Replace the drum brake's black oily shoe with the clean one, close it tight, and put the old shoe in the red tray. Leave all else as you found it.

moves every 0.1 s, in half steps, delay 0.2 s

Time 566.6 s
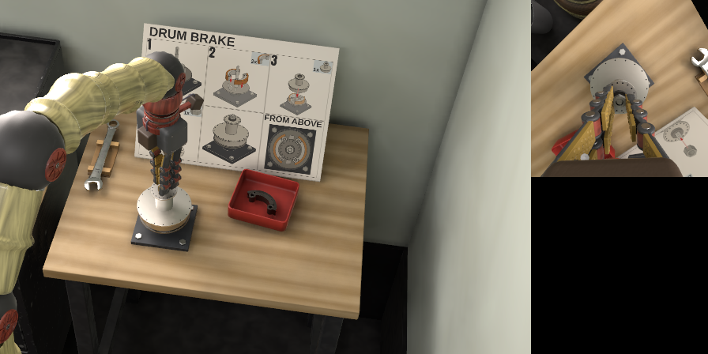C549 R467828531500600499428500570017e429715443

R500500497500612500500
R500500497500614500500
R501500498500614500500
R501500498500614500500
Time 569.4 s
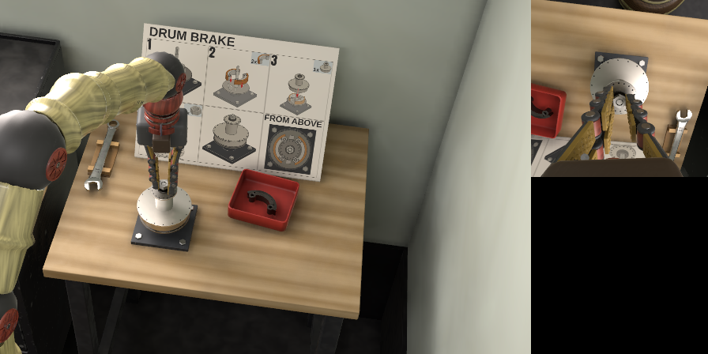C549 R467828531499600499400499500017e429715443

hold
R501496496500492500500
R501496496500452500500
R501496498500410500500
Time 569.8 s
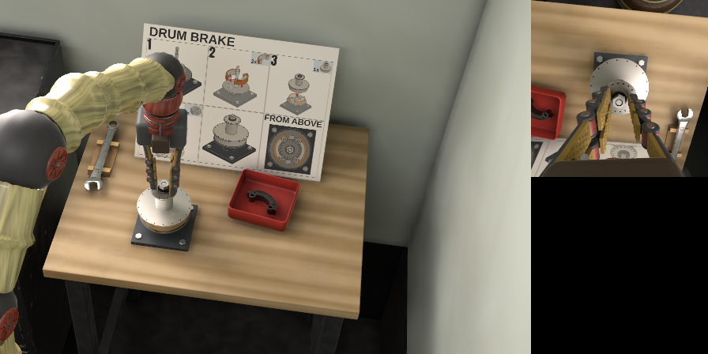C549 R467829531499600499400499499025e429716443

R501496498502388501500
R501496498502384501500
R500496497500384500500
R500496497501384498500
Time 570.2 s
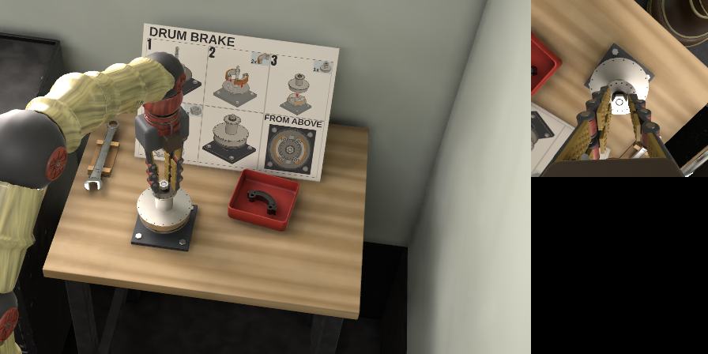C549 R467829531499600499429499429025e429716443

R501498498500384500500
R503496497500384500500
R503496497500384500500
R500496497500384500500
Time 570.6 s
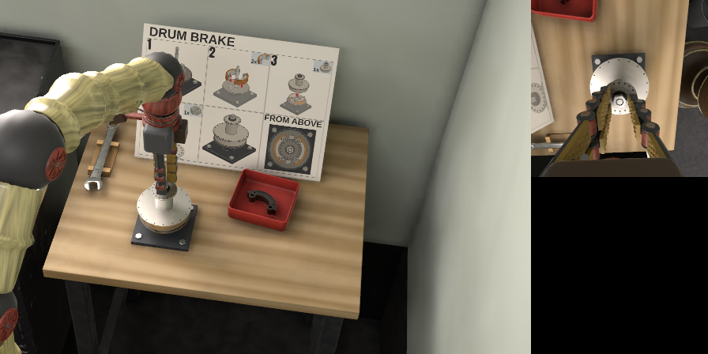C549 R467829531500600499498499400025e429715443

R500498497500384500500
R500498497500384500500
R501496496500384500500
R500496497500384500500
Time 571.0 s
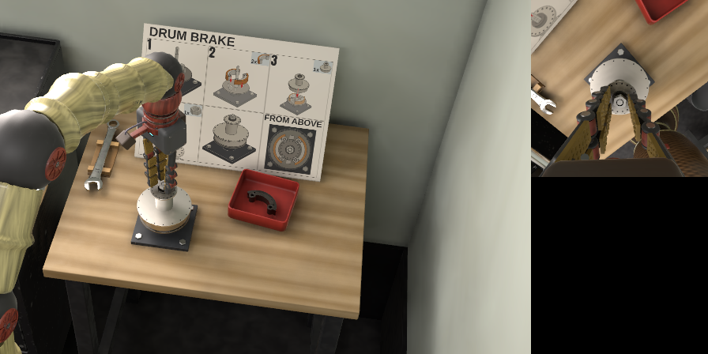C549 R467829531500600499575499434025e429715443

R501496498500384500500
R501496498500384500500
R501496496500384500500
R501496496500384500500
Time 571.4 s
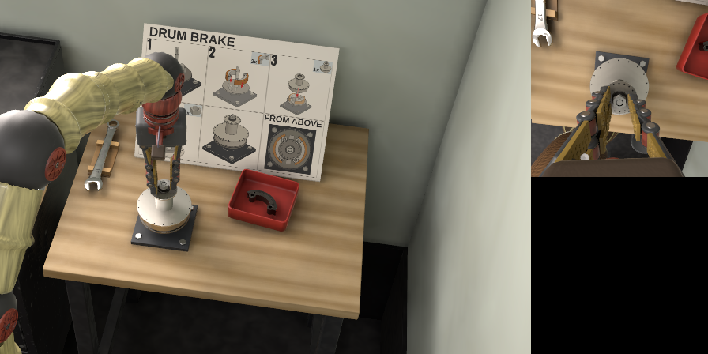C549 R467828531500600499596500526025e429715443

R500496497500384500500
R501498498500384500500
R501498498500384500500
R500496497500384500500
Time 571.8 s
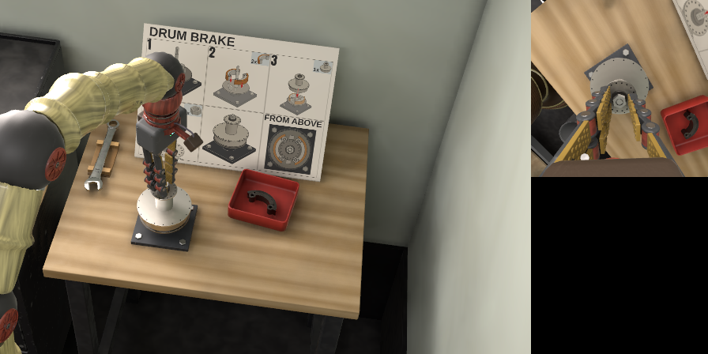C549 R467828531500600499542501591025e429715443

R500496497500384500500
R500496497500392500487
R500496497502434501500
R500496497502476501500
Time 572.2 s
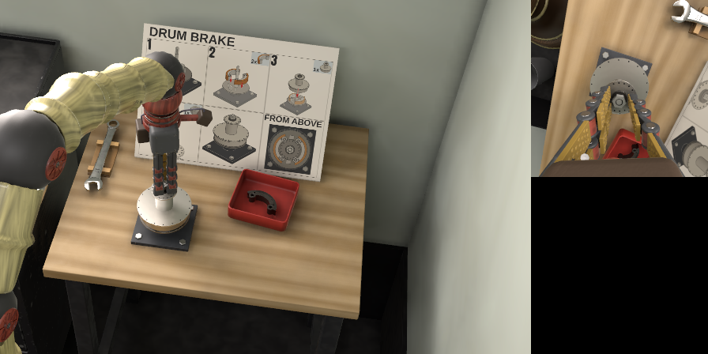C549 R467828531500600499468501595025e429715443

R503498497
R503498497
hold
hold
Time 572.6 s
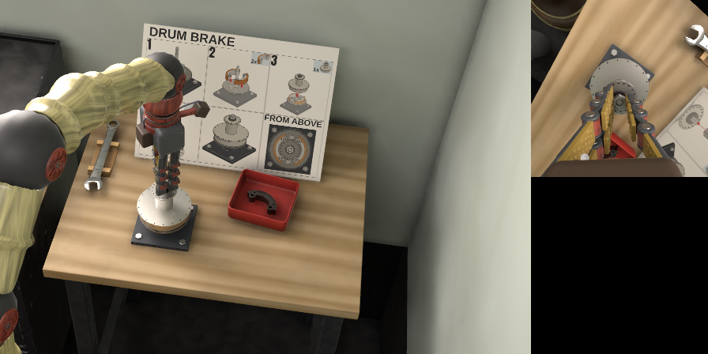C549 R467828531499600499450500586017e429715443

R501498498500500500493
hold
hold
R501498498501550498504
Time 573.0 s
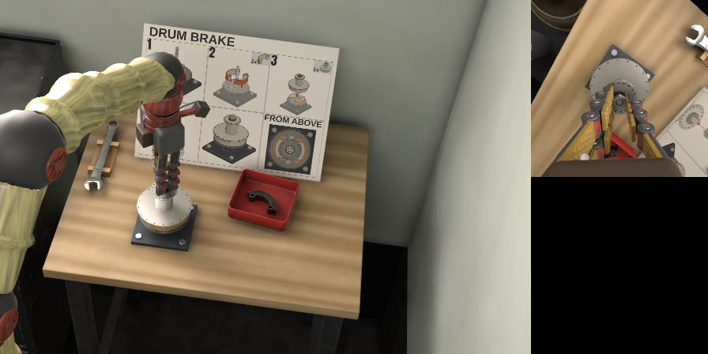C549 R467828531499600499450500586017e429715443

R501498498500598500500
R501498498500616500500
R501498498500616500500
R501498498500616500500
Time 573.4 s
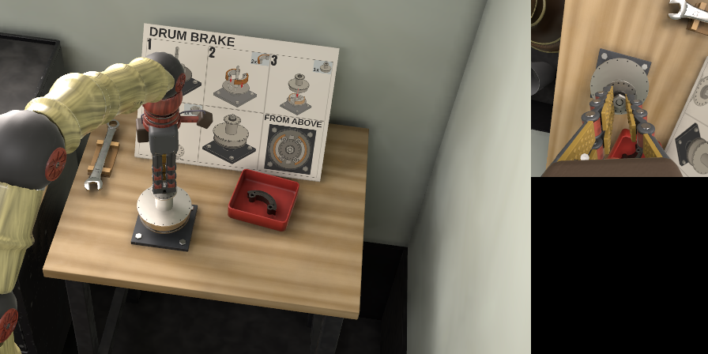C549 R467828531499600499493501600017e429715443

R501498498500618500500
R501498498500618500500
R501498498500616500500
R501498498500616500500
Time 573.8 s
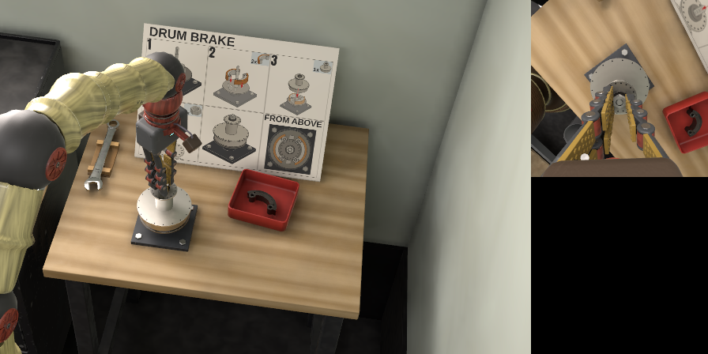C549 R467828531500600499572501569017e429715443

R500498497500616500500
R500498497500618500500
R500498497500618500500
R500498497500616500500
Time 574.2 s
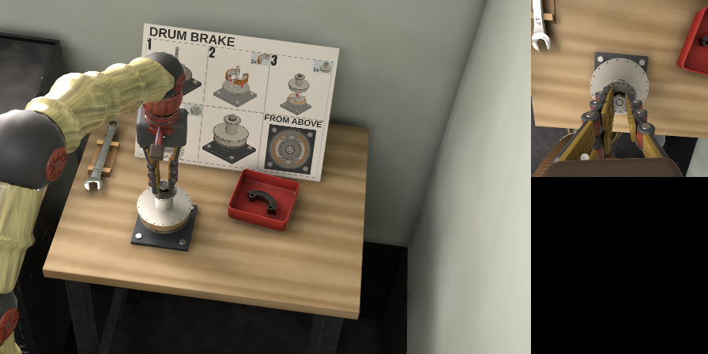C549 R467829531500600499599500489017e429715443

R500498497500616500500
R500498497500616500500
R500498497500616500500
R500498497500616500500
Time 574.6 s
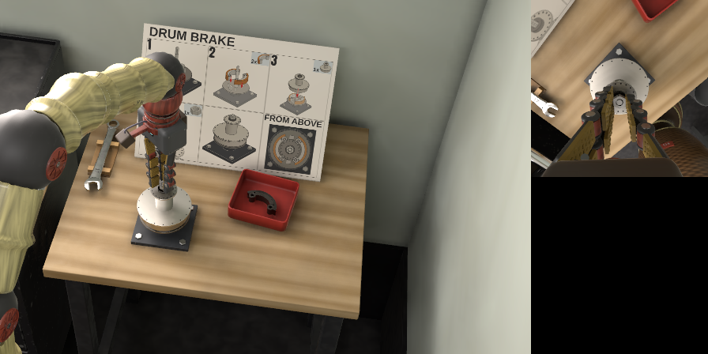C549 R467829531500600499555499416017e429715443

R500498497500616500500
R500498497500616500500
R500498497500616500500
R500498497500616500500
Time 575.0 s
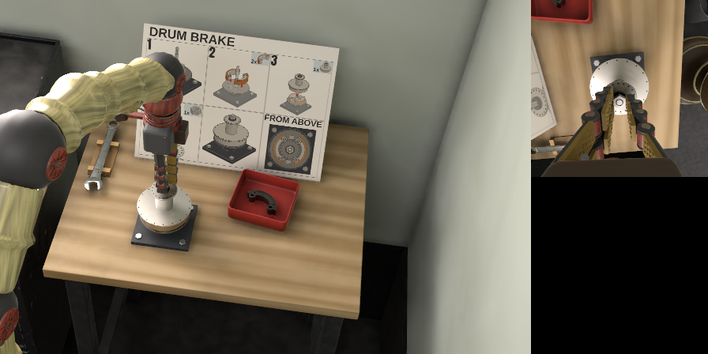C549 R467829531500600499471499404017e429715443

R500498497500616500500
R500498497500616500500
R501498498500608500510
R501498498500568500508
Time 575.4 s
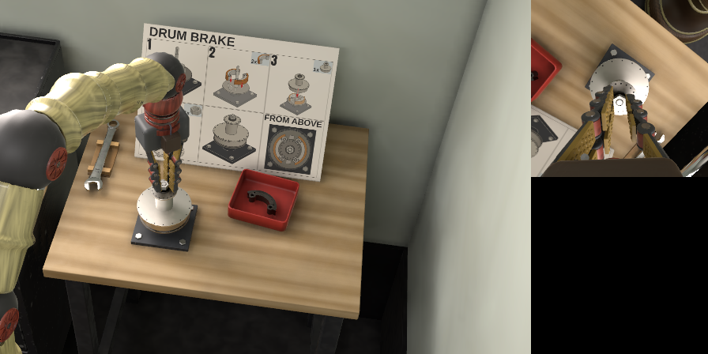C549 R467829531500600499408499460017e429715443

hold
hold
R500496497
hold
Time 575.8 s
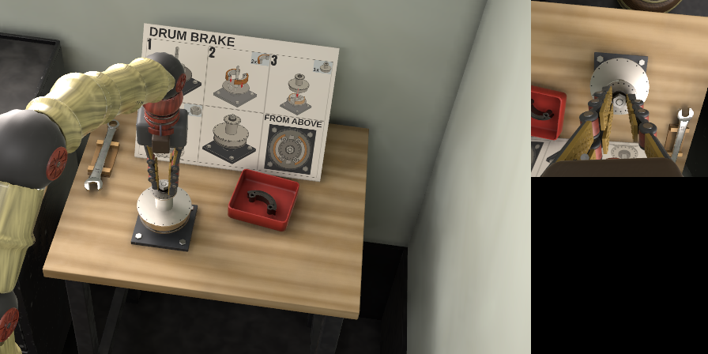C549 R467829531499600499400499500023e429716444

R500496497500492500500
R500496497500452500500
R501496498500408500500
R503496497502388501500
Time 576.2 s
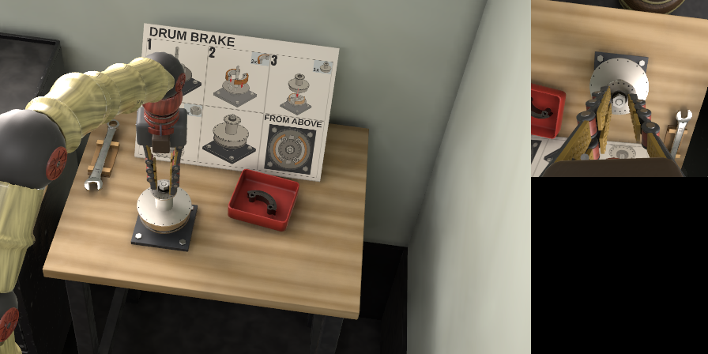C549 R467829531500600499400499493025e429715444

R501498496502384501500
R501498496500384500500
R500496497500384500500
R500496497500384500500
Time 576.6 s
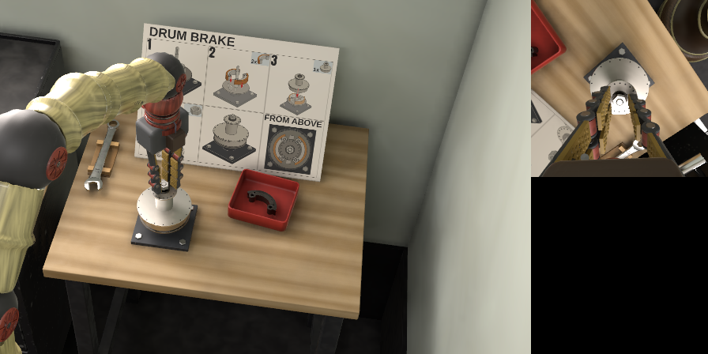C549 R467829531499600499438499422025e429715443

R501496498500384500500
R501496498500384500500
R500498497502384501500
R501498496502384501500
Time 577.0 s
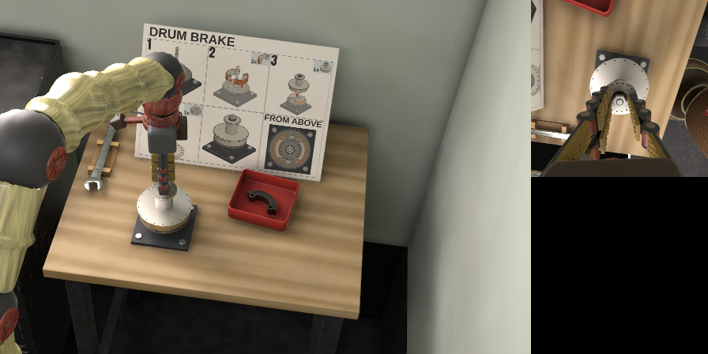C549 R467829531500600499520499402025e429715444

R501496496500384500500
R501496498500384500500
R501498498500384500500
R500498497500384500500
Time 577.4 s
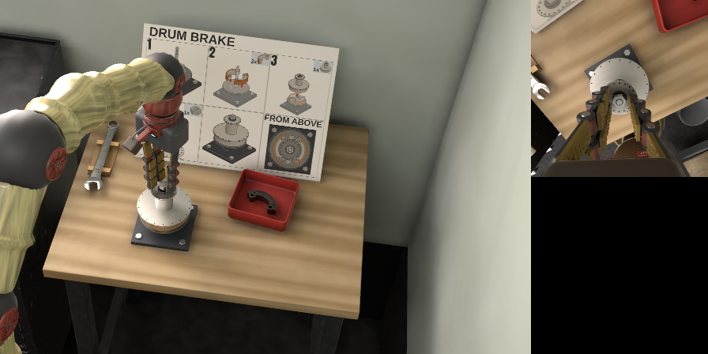C549 R467829531500600499593500462025e429715443

R500496497500384500500
R500496497500384500500
R503496497500384500500
R501498496502384501500
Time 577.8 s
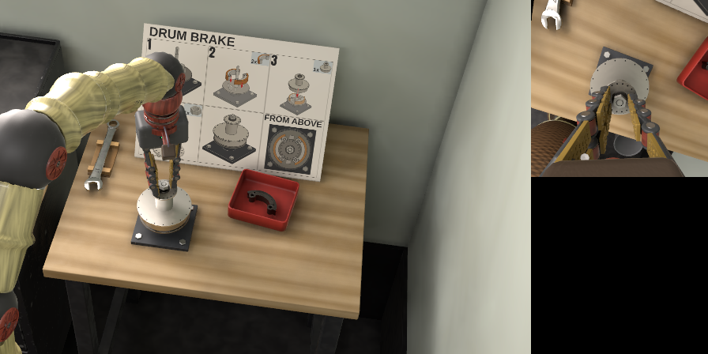C549 R467829531500600499588501547025e429715444

R500496497502384501500
R500496497501384498500
R501496498501384498500
R500498497500386500500
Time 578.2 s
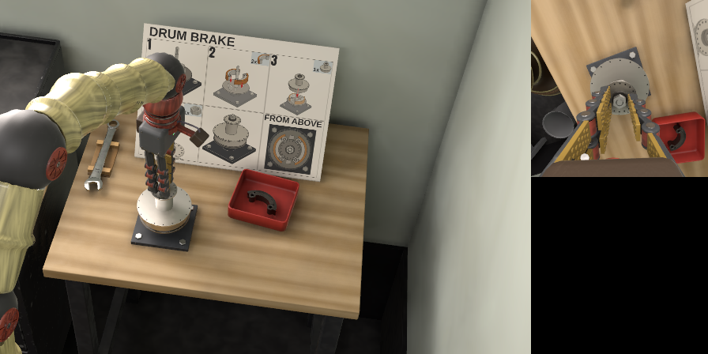C549 R467829531499600499532501595025e429715443

R503498497500394500487
R503496497500432500500
R500496497
R500496497500496500500
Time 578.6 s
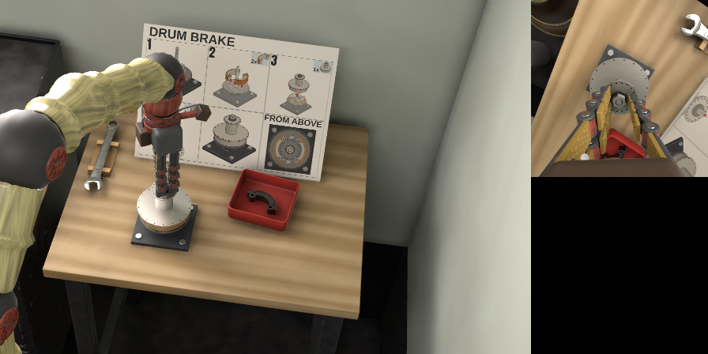C549 R467829531500600499454501589025e429715443

hold
hold
hold
R500496497502500501493
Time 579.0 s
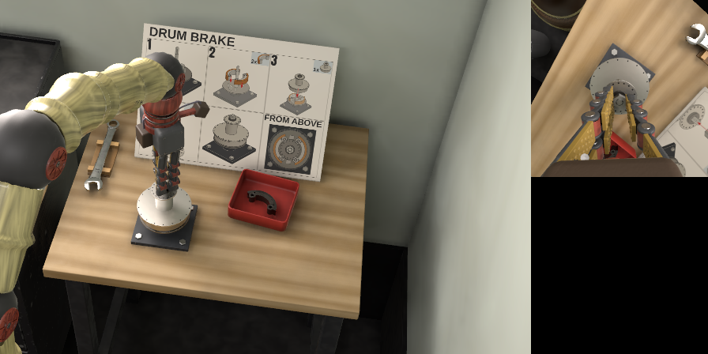C549 R467829531500600499450501587017e429715443

hold
hold
hold
hold
hold
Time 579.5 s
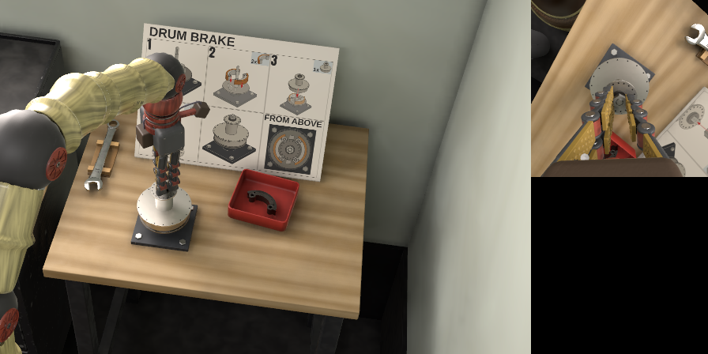C549 R467829531500600499450500586017e429715443

R500496497500500500504
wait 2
R500496497500548500500
R500496497500598500500
R500496497500616500500
R500496497500616500500
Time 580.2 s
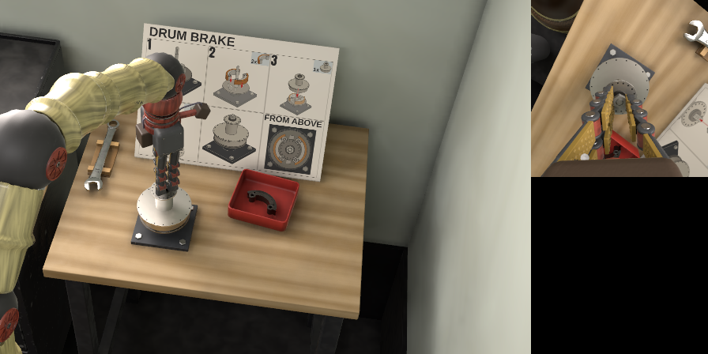C549 R467829531500600499473501596017e429715443

R500496497500616500500
R501496498500616500500
R501496498500616500500
R501496498500616500500
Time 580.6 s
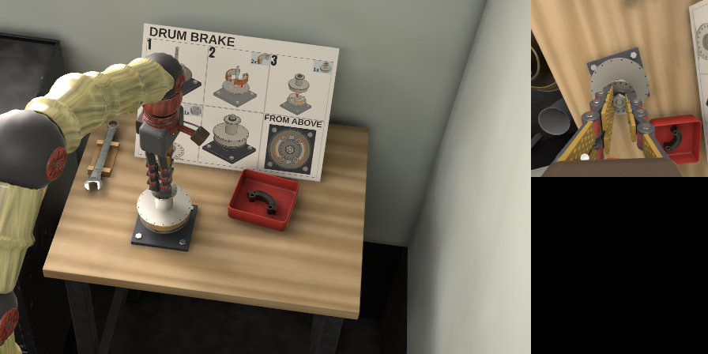C549 R467829531500600499556501583017e429715443

R501496498502616501500
R501496498502616501500
R501496498500616500500
R501496498500616500500
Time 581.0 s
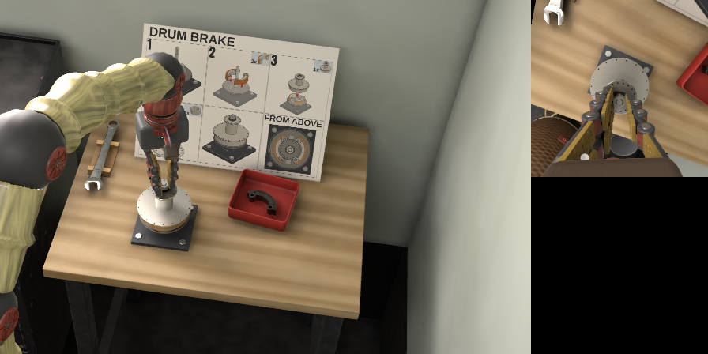C549 R467829531500600499599500510017e429715443

R501496498501616498500
R501496498501616498500
R501496498500616500500
R501496498500616500500
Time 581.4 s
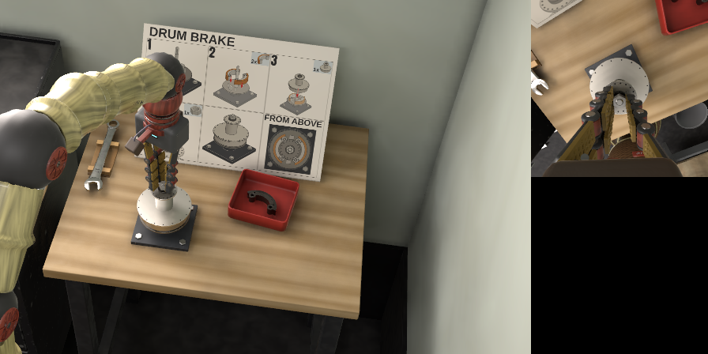C549 R467829531500600499579499439017e429715444

R501496498501616498500
R501496498501616498500
R501496498501616498500
R501496498500616500500
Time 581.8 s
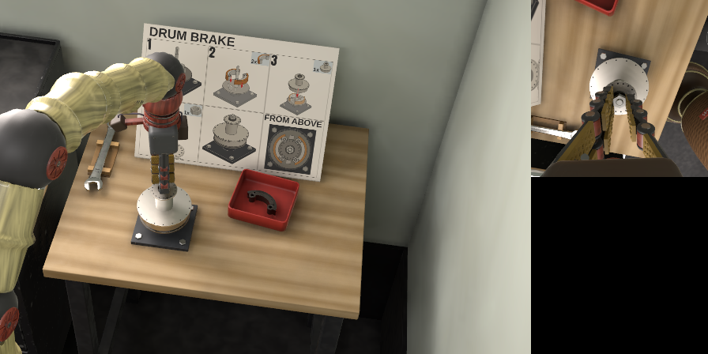C549 R467829531500600499504499400017e429716444

R500496497500616500500
R500496497501616498500
R500496497501616498500
R500496497500608500510
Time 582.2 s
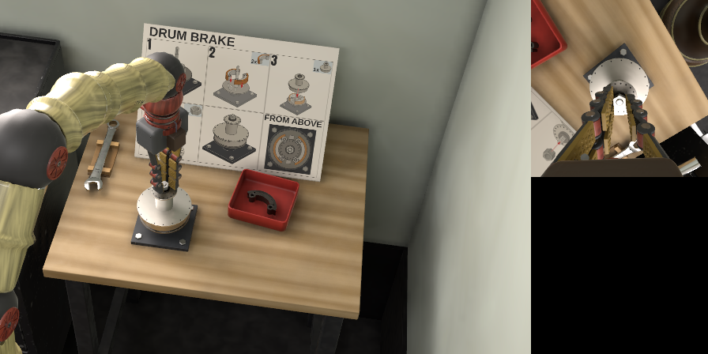C549 R467829531499600499426499433017e429716444

R500496497500568500508
hold
hold
hold
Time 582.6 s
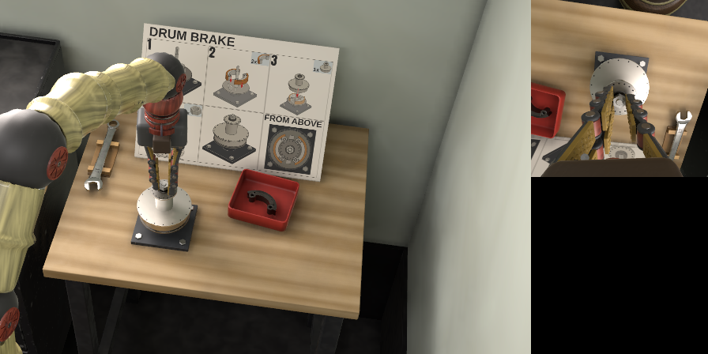C549 R467829531499600499400499499017e429716444

R503498497
R503498497500492500500
R501498498502452501500
R500496497502408501500
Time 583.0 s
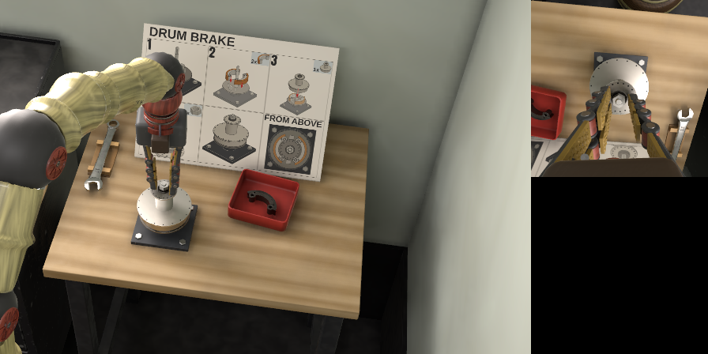C549 R467829531500600499400500499025e429716444

R501496496500388500500
R501496496500384500500
R500498497500384500500
R500498497500384500500
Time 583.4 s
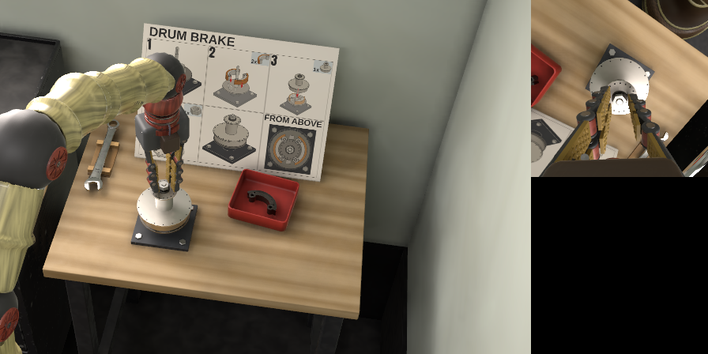C549 R467829531500600499422499437025e429715444

R500498497500384500500
R501496498502384501500
R503496497502384501500
R503496497500384500500
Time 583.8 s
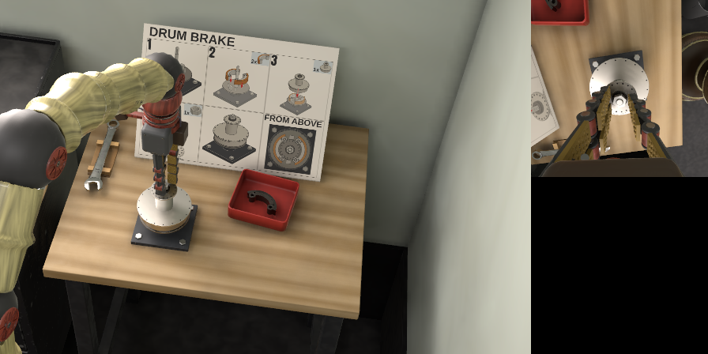C549 R467829531500600499487499401025e429715444

R500498497500384500500
R500496497500384500500
R500496497500384500500
R500496497500384500500
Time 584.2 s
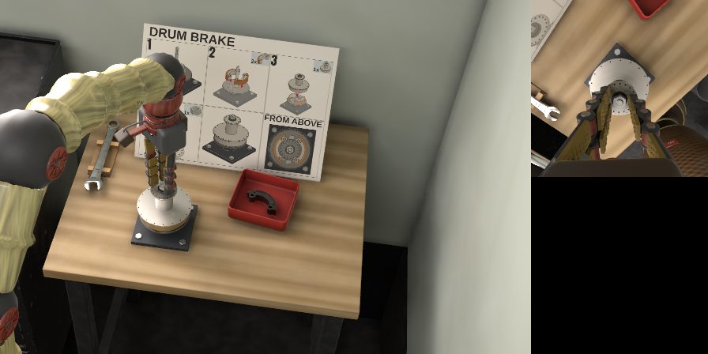C549 R467829531500600499568500427025e429715444

R500498497500384500500
R503498497500384500500
R503496497502384501500
R501496498502384501500
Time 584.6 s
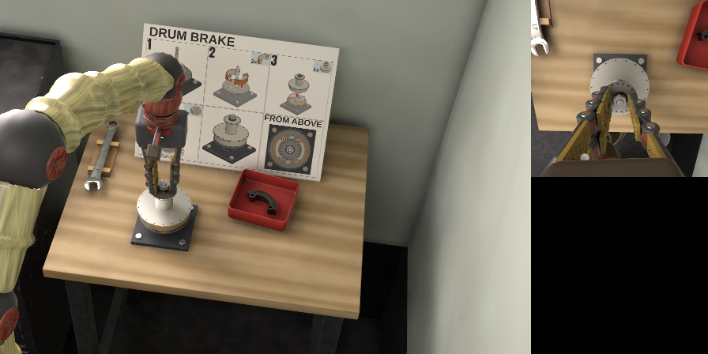C549 R467829531500600499599500516025e429715444

R500496497501384498500
R500498497501384498500
R500496497500384500500
R501496496500386500500
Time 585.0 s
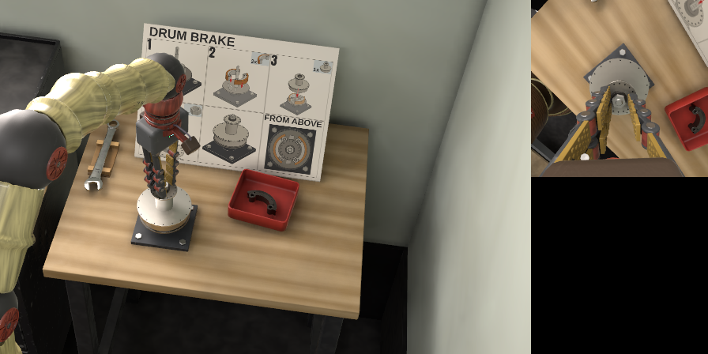C549 R467829531500600499560501580025e429715443

R503496497500386500500
R500498497500392500487
R500498497500432500500
R500498497500476500500
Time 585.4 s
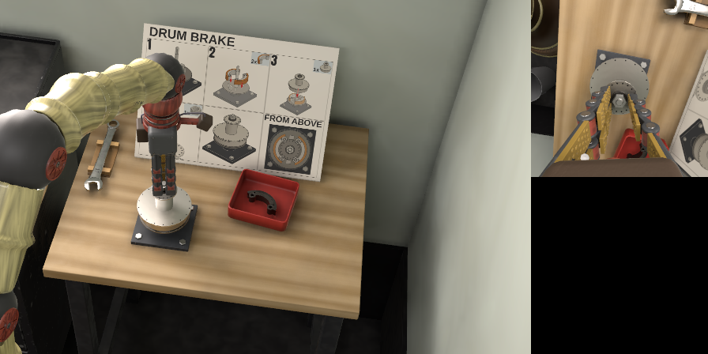C549 R467829531500600499469501595025e429715443

hold
hold
hold
hold
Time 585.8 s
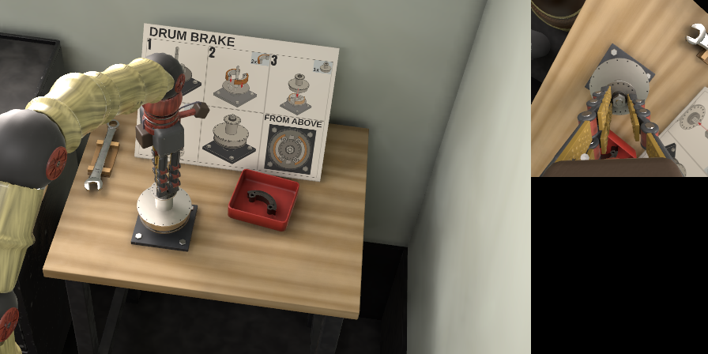C549 R467829531500600499450501587017e429715444

hold
R501496498502500501493
hold
hold
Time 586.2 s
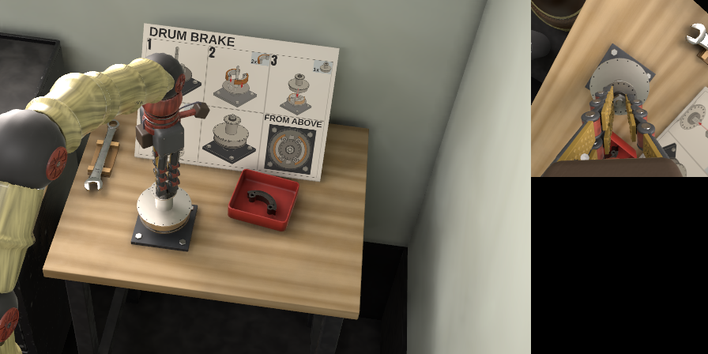C549 R467829531500600499450501587017e429715444

hold
hold
R501496498500500500504
hold
hold
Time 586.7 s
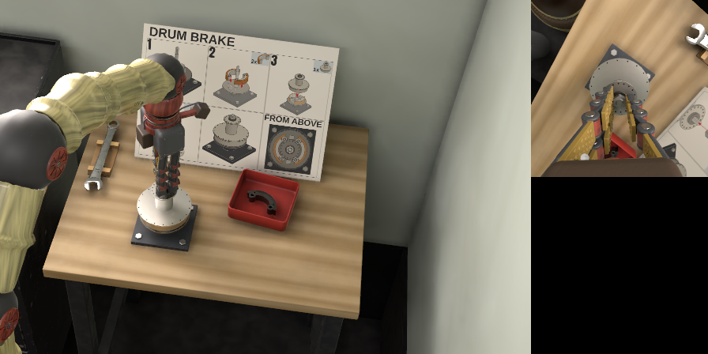C549 R467829531499600499450500587017e429716444

R500496497501548498500
R500496497501596498500
R501496498500614500500
R501496498500616500500
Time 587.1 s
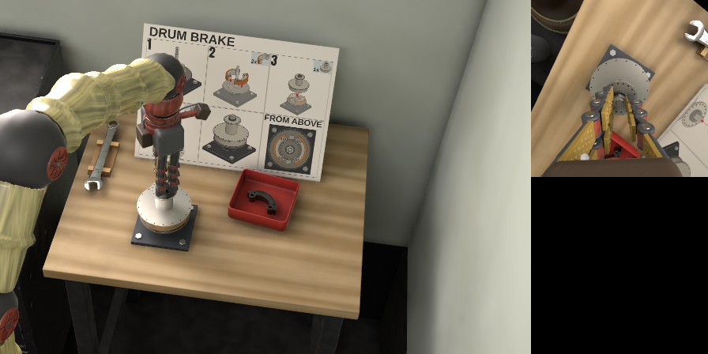C549 R467829531500600499463501593017e429715444

R501496498500616500500
R501496498500616500500
R501496498500616500500
R501496498500616500500
